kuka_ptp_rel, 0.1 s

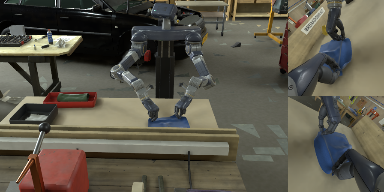R joints 24 70 -74 55 81 -57 -29, 647 -85 843, 0 0 -100, 62 79 0, 0, tips 14 40 124, 18 48 125, 4 49 125, -10 42 56, -22 42 51. L joints 20 53 -46 68 52 -72 -24, 617 86 849, 1 0 -100, -67 74 -1, 0, tips 17 -43 122, 23 -57 125, 7 -55 124, -10 -43 56, -22 -42 51. Torso joints 528. Base. Camera 2220 -55 1744, -90 -5 -43, -5 100 -1

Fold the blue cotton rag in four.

R: PTP_REL {A1 0.43, A2 0.21, A3 0.08, A4 0.84, A5 -0.14, A6 -0.43, A7 0.54}
L: PTP_REL {A1 -0.15, A2 0.39, A3 0.01, A4 0.20, A5 -0.41, A6 -0.42, A7 0.88}
